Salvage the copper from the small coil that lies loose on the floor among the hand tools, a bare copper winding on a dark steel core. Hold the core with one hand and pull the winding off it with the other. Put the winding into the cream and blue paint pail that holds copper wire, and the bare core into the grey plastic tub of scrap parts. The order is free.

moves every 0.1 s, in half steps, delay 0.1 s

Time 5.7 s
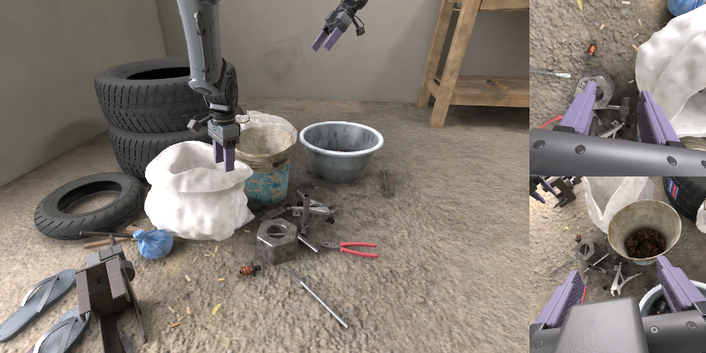C531 R547536536438571467467514593094e654477524 L469602429494600499450498587052e476485365

R448476463498470514500 L532544444499534491500e489490495
R452480464497470516500 L529550447502534490500e496498500
R457484464498470514500e454510526 L530552450502532490500
R469492471498476510500e465500526 L522550464501518494500
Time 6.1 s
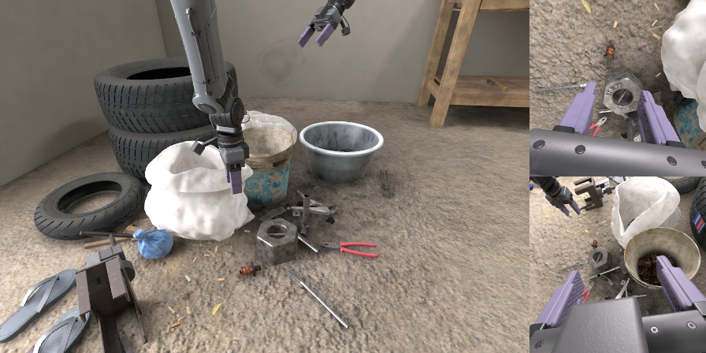C531 R536532528440564452445510583094e643480529 L476613417500600500474500597052e474484365

R480498485499482508500e476496520 L513544479
R493502495e487498510 L509526493500500500500
R501502498499498502500 L504508500
R501500498
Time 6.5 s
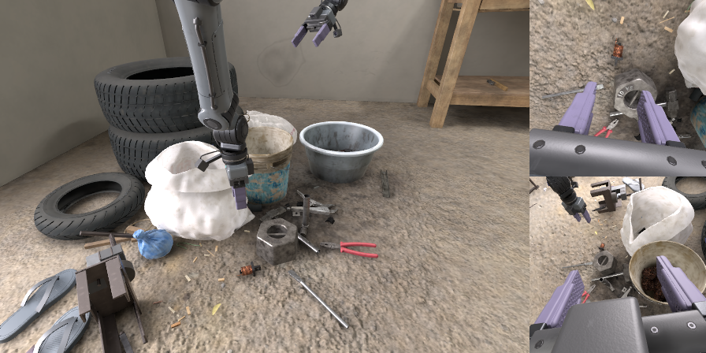C531 R534532526442561447438509578094e640480531 L478619414501600500476500597052e476487368

hold
hold
hold
R502502501 L500502500
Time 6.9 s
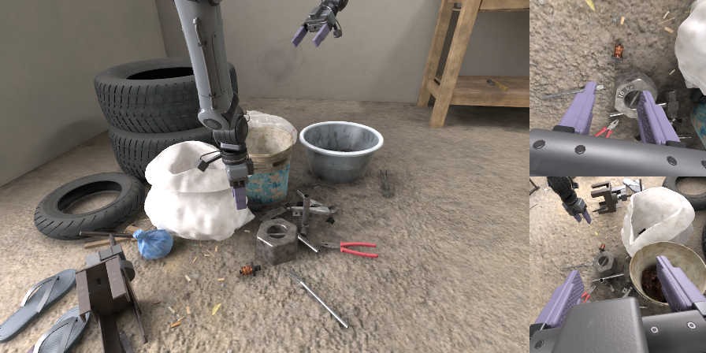C531 R534531526441561447438509578094e640480531 L478619414501600500476500597052e476487368

R500510500e499508502 L501510498e498508499
R500520500e499518502 L500518500e498518499
R500528500e500530500 L500526500e498528499
R500536500e500536500 L500536500e500536500
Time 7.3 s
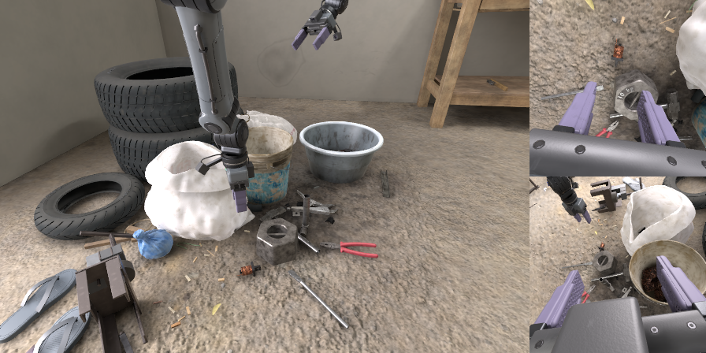C531 R534536526441561447438509578094e640483531 L478623414501600500476500597052e476490368

R501544498e498542499 L500546500e501544503
R500550500e498544499 L500552500e504548506
R500550500e498544499 L500550500e502546505
R500542500e498542499 L500542500e500542500
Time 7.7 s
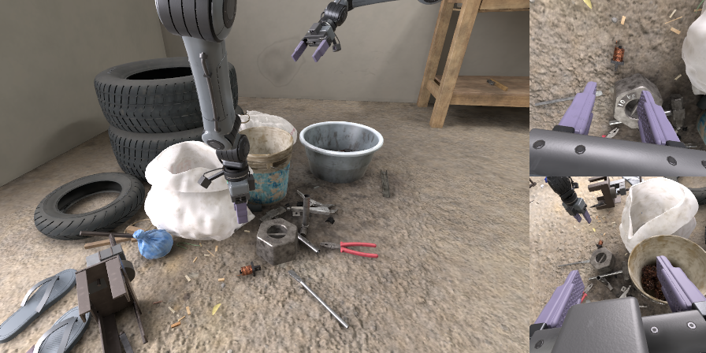C531 R534545526442561446438509578094e640491531 L478633414501600500476500597052e476498369

R500538500e500540500 L500538500e499538497
R500540500e499540502 L500540500e500540500
R500542500e499540502 L500542500e500540500
R500540500e499540502 L500538500e501540498
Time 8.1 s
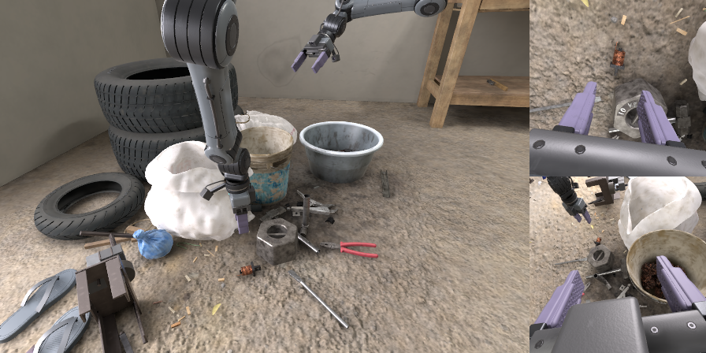C531 R534556526441561446438509578094e639502531 L478643414501600500476500597052e476510369

R500540500e500540500 L500538500e501540498
R500538500e500540500 L500538500e498540499
R500540500e498542499 L500540500e499540502
R500538500e498540499 L500540500e500538500
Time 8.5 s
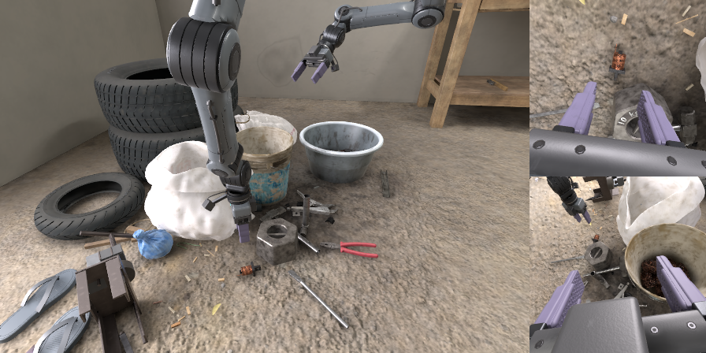C531 R534565526441561446438509578094e639511531 L478652414501600500476500597052e476519369

R500540500e499538502 L500540500e500540500
R500542500e499540502 L500540500e500540500
R500538500e500540500 L500538500e499538497
R500538500e500540500 L500540500e500540500
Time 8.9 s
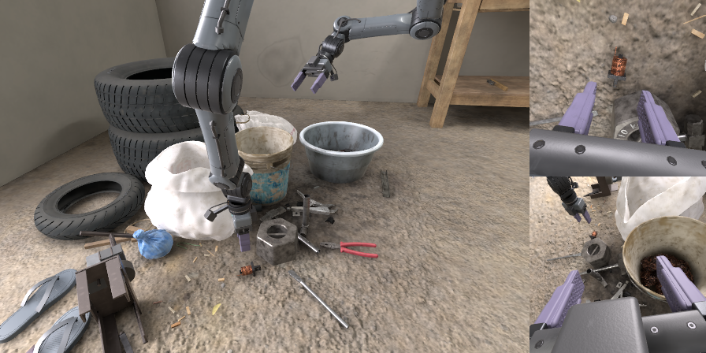C531 R534573526441561446438509578094e639520531 L478661414501600500476500597052e476528369

R500540500e499540502 L500540500e500540500
R500540500e499540502 L501538503e500540500
R500540500e500540500 L500540500e500540500
R500538500e500540500 L500540500e500540500
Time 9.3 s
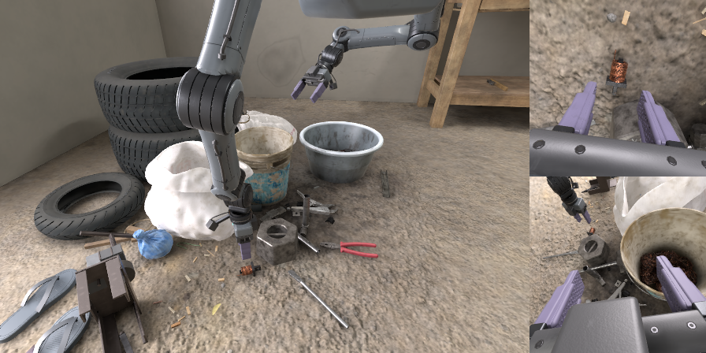C531 R534582526441561446438509578094e640529531 L478670414501600500476500597052e476537369

R500538500e500540500 L500538500e501538498
R500534500e499538502 L500534500e498536495
R500528500e501536503 L500526500e495532491
R500518500e501524503 L500518500e496520494
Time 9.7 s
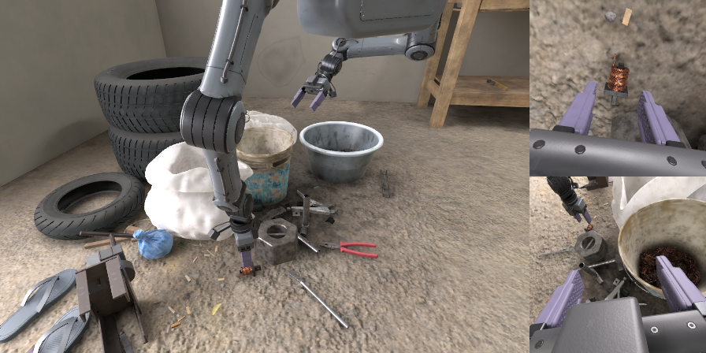C531 R534590526441561446438509578094e640538531 L478677414501600500476500597052e476545368

Re500510500 Le501508498
hold
hold
hold
L498514499
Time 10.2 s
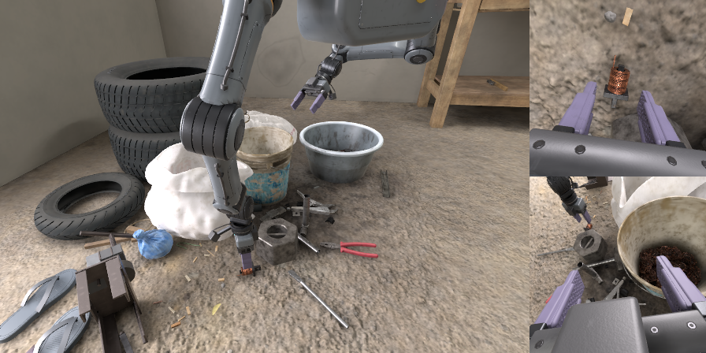C531 R534591526441561447438509578094e640539531 L478678414501600500476500597052e476546368

L497530501
L499546502501500498500
L499556502
L499550502
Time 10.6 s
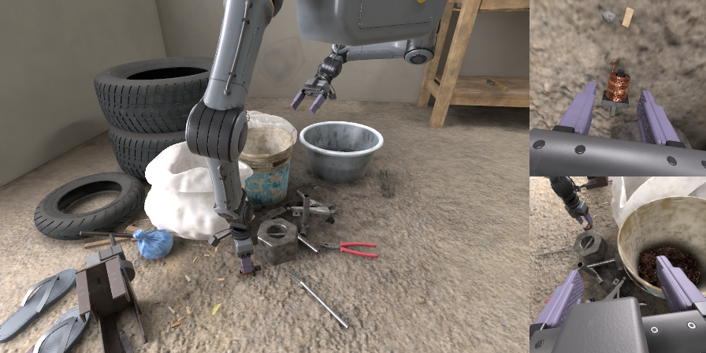C531 R534591525441561446438509578094e640539531 L477684414502600500476500597052e477549372

L499536502
L500522500
L498512499
L499506497
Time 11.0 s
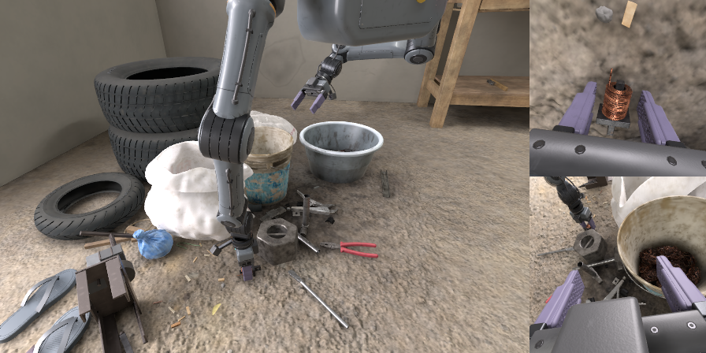C531 R534591526441561447438509578094e640539531 L477693415502600501476500597052e480555380

hold
hold
L499500502500500500460
L500500500500500500460
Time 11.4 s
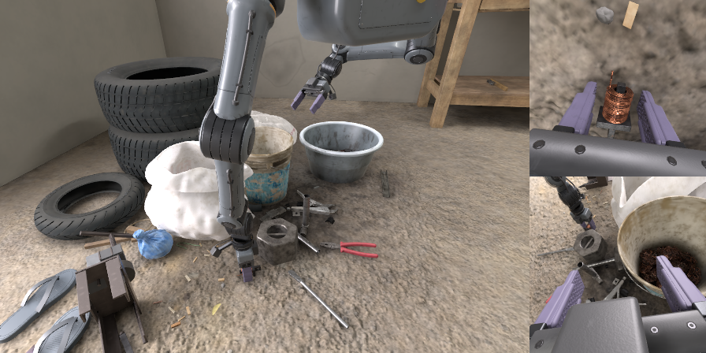C531 R534591526441561447438509578094e640539531 L477694414502600500476500597052e480555380

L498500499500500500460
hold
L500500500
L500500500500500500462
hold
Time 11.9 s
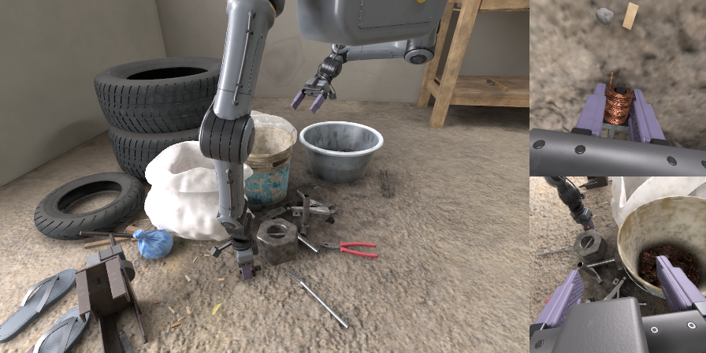C531 R534591526441561447438509578094e640539531 L477694414502600500476500597029e480555380

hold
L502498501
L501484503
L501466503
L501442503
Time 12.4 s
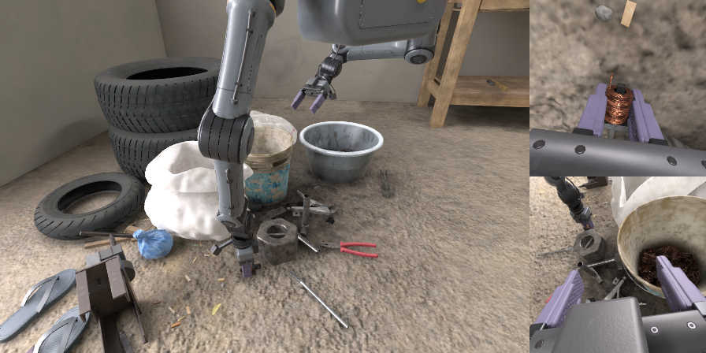C531 R534591526441561447438509578094e640539531 L478690415502600500476500597030e479553377

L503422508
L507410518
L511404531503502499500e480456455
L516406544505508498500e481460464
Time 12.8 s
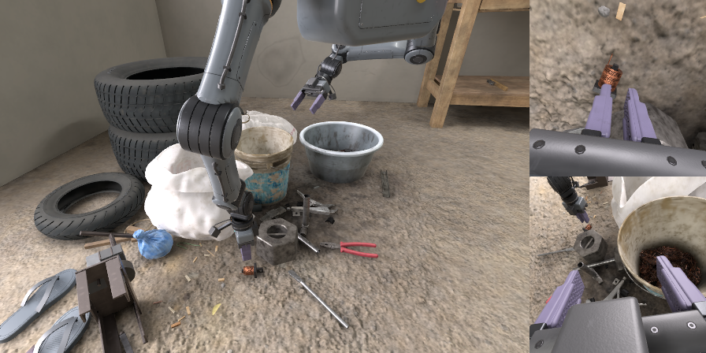C531 R534591525441561446438509578094e640539531 L478673418502600501476500597011e475545368

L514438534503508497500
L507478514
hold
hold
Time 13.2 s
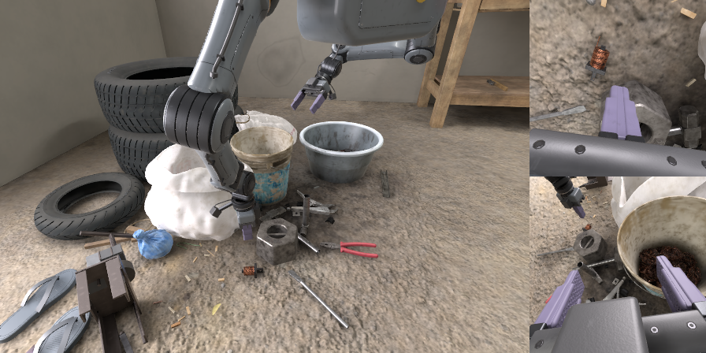C531 R534591526441561447438509578094e640539531 L480662423503600503480498598000e472540363

L499514487500508500540
L496530474499516502540
L496556468497520501540
L496578468497522501540
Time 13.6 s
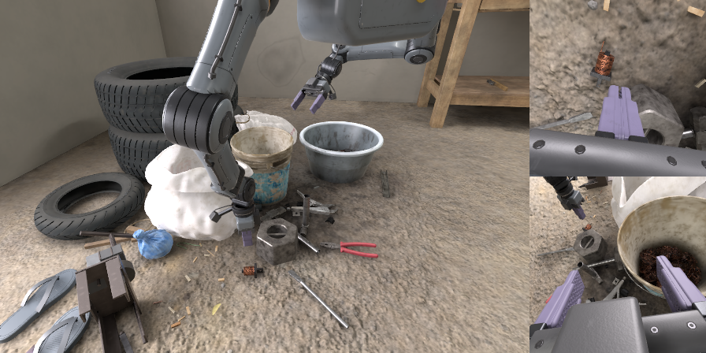C531 R534591525441561447438509578094e640539531 L480670418503600501490499600016e471542365

L498588475499518502536
L499588482499510502500
L500574489
L500552496500502500500
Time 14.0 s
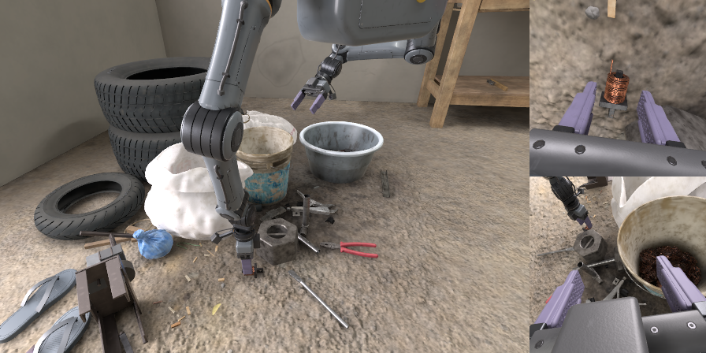C531 R534591526441561447438509578094e640539531 L480687414502600500499500600052e474549373

L499532497
L496520498
hold
hold
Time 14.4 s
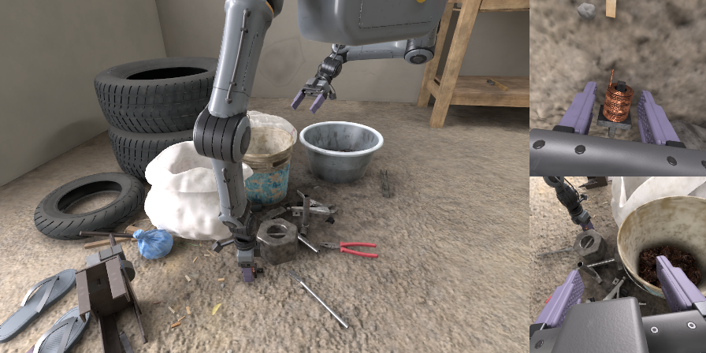C531 R534591526441561447438509578094e640539531 L479693414502600500500500600052e477554381

L501500498500500500460
L501500498500500500460
L500500500500500500460
hold
L500500500500500500460
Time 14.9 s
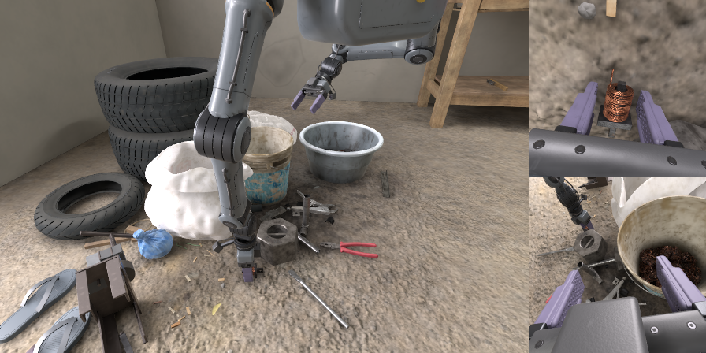C531 R534591526441561447438509578094e640539531 L480693414502600500500500600035e477554380

L500500500498500499470
L500498500
L500484500
L500466500
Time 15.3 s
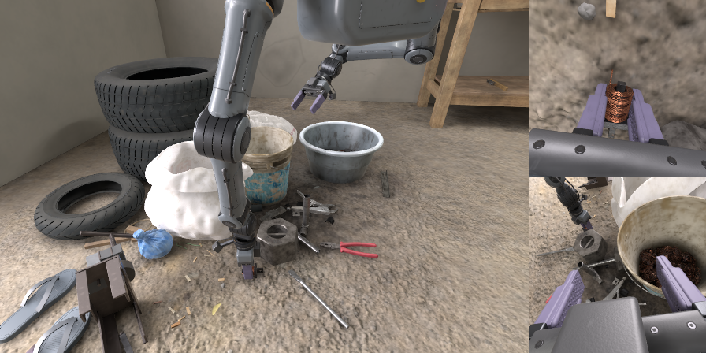C531 R534591526441561447438509578094e640539531 L480693414502600500500500600029e477554379

L501442503
L502420510e480458446
L507408520
L510404533503500499500
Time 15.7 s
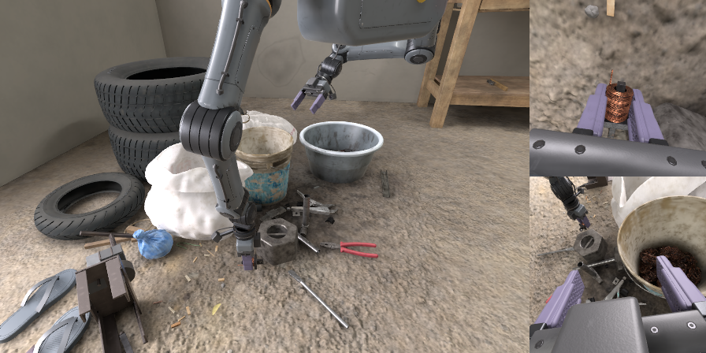C531 R534591526441561446438509578094e640539531 L480681415502600499500501600029e474547371

L514404543505506498500
L517408553507510499500
L520412561508512497500
L523416564509514495500
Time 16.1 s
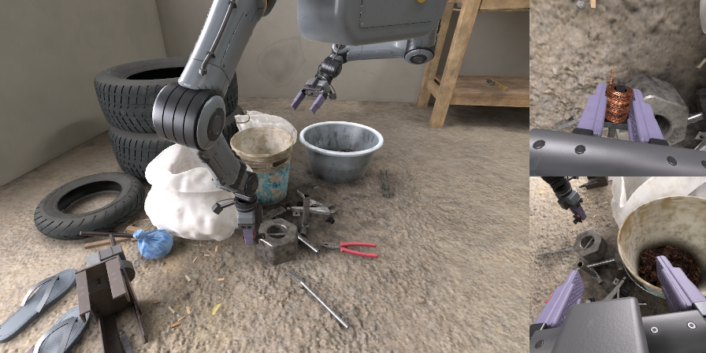C531 R534591526441561446438509578094e640539531 L483660424503600503504497600029e467538364

L525422569510516496500
L527428574511518494500
L529432580511518494500e497514516
L529434584514518493500
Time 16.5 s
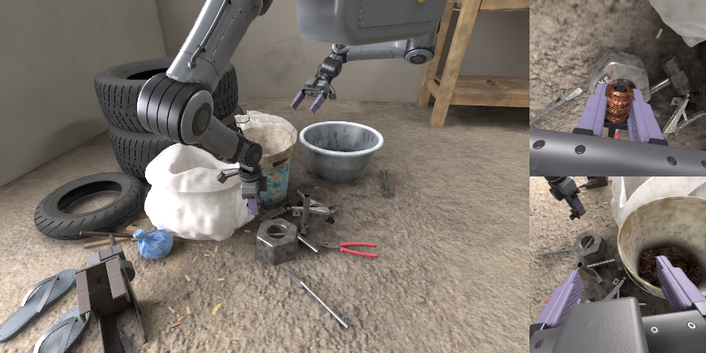C531 R534591525441561446438509578094e640539531 L489640441508599511518488598029e463537365

L533438586514520493500
L533444586512520492500
L534446588513520490500
L535448591515520491500
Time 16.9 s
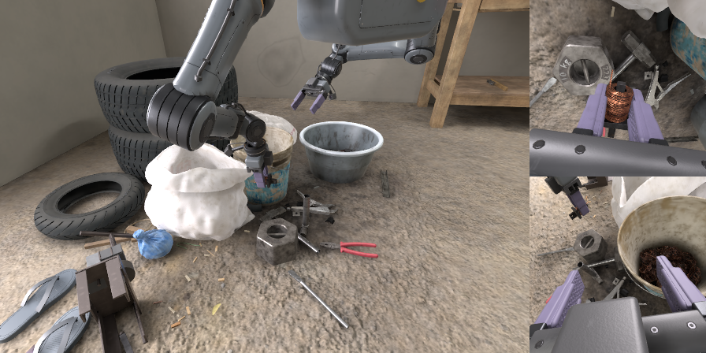C531 R534591525441561447438509578094e640539531 L496627460515597519531477592029e463545375

L537450592515522491500
L539452593515522489500
L539454593514522488500
L539456593514522488500e512538590
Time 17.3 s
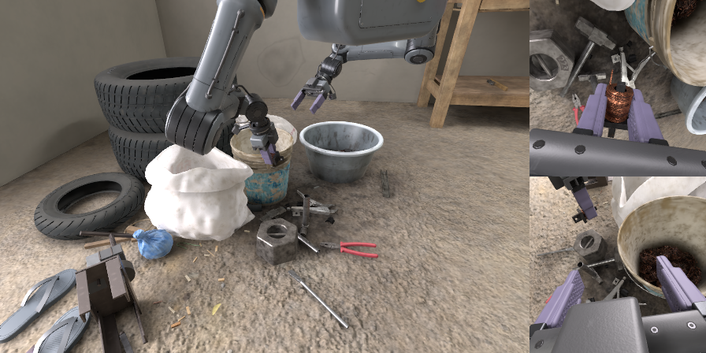C531 R534591526441561447438509578094e640539531 L504616481526593527543464583029e464554392

L540458595515522489500e509530591
L543460594516524487500e486512594
L545462593514524487500e482502594
L544462590514522487500e482494593
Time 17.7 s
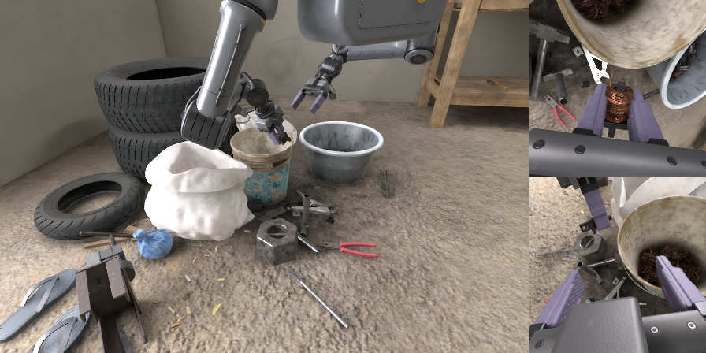C531 R534591526441561447438509578094e640539531 L513607502539587531554451569029e463558413

L541466578514520488500e491494579
L536474563511516489500
L531480544508512492500
L525486528506508496500
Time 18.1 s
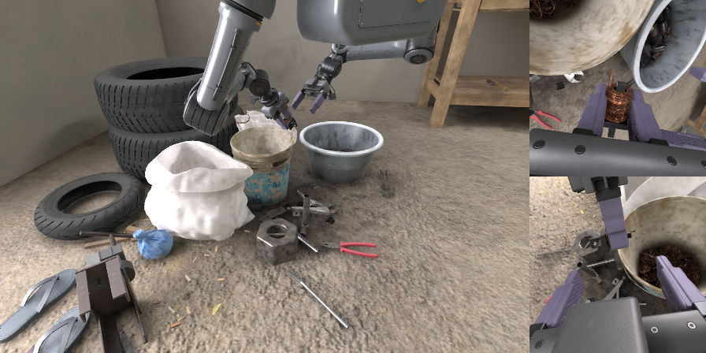C531 R534591526441561447438509578094e640539531 L522600518550580533558441556029e463557428

L513492514
hold
hold
hold
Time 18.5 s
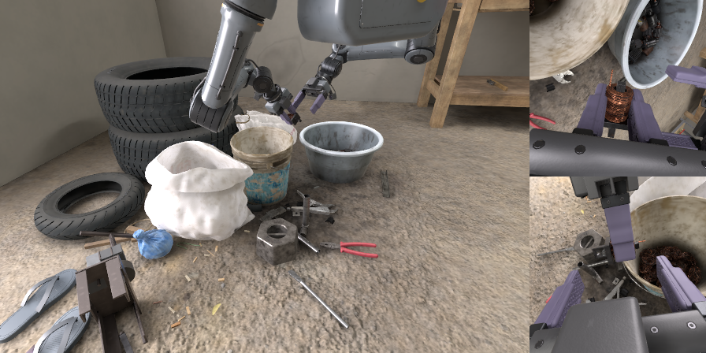C531 R534591526441561447438509578094e640539531 L524599521552579533559439553029e463557430

hold
hold
R492508492494500508500
R482516486489502517500
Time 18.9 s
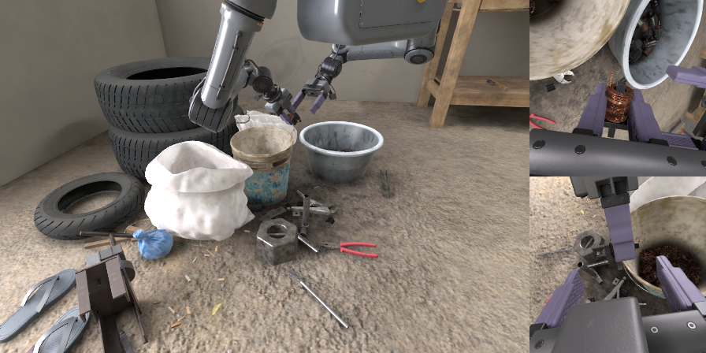C531 R533591525440558445438508578094e640539531 L524599521552579533559439553029e463557430

R479518482484504522500
R482518481481504524500
R482518481480502526500
R483516484480502526500
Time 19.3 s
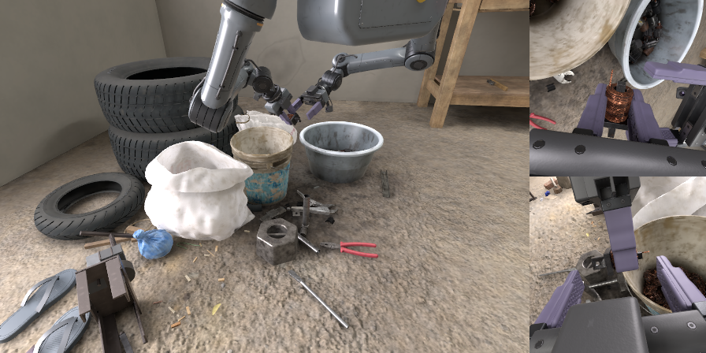C531 R529596521430539440438508578094e637545526 L524599521552579533559439553029e463557430

R478516484480504526500
R476516481483504525500
R474514478489502517500
R476512479494500508500
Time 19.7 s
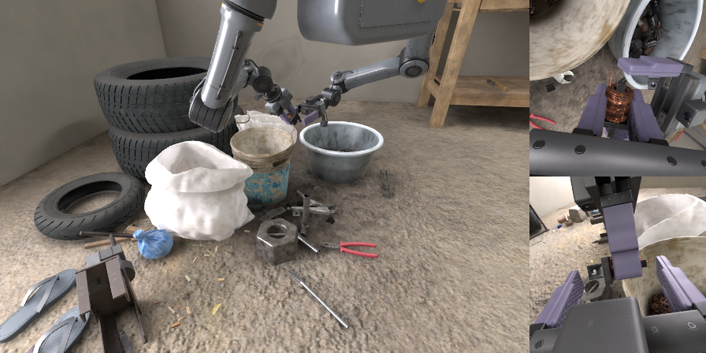C531 R524599517424518438438507578094e631550522 L524599521552579533559439553029e463557430

R486506487
hold
hold
R499502497499498497460
